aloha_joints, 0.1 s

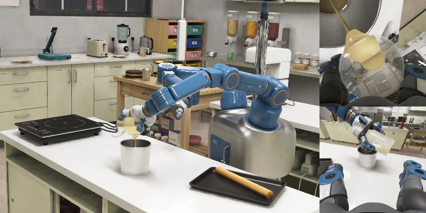R joints 32 75 61 131 4 -65 6, 507 73 191, 84 49 -23, 50 -86 0, 115, tips 0 -72 116, 15 70 118, -15 70 118. L joints 9 64 -12 40 48 75 131, 688 164 185, 24 -78 -58, 86 -10 49, 76, tips 0 50 116, 15 -50 117, -15 -48 117. Torso joints 177. Camera 1317 1858 650, -39 -89 -21, -92 39 4
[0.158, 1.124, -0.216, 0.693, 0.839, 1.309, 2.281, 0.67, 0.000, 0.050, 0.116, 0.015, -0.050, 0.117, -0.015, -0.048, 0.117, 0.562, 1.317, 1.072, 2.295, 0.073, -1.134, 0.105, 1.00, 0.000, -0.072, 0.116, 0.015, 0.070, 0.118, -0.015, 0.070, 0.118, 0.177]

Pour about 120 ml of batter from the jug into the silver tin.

[0.141, 1.109, -0.229, 0.714, 0.823, 1.293, 2.281, 0.54, 0.000, 0.030, 0.113, 0.014, -0.032, 0.115, -0.016, -0.031, 0.115, 0.563, 1.317, 1.072, 2.296, 0.073, -1.135, 0.105, 1.00, 0.000, -0.072, 0.116, 0.015, 0.070, 0.118, -0.015, 0.070, 0.118, 0.177]
